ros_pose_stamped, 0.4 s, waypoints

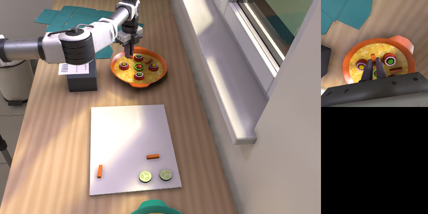R 722 363 58, 0 -1 -100, 65 76 0, 11. Base. Camera 802 -685 815, 6 70 -71, 100 1 10
pose: {position: {x: 0.7224, y: 0.3626, z: 0.0585}, orientation: {x: 0.345, y: 0.938, z: -0.003, w: 0.001}}
gripper: {position: 0.0107}
base: {forward: 0.0000, left: 0.0000, turn_left: 0.000}

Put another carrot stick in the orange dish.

pose: {position: {x: 0.7215, y: 0.3629, z: 0.0363}, orientation: {x: 0.345, y: 0.938, z: -0.003, w: 0.002}}
gripper: {position: 0.0257}
base: {forward: 0.0001, left: 0.0000, turn_left: 0.000}
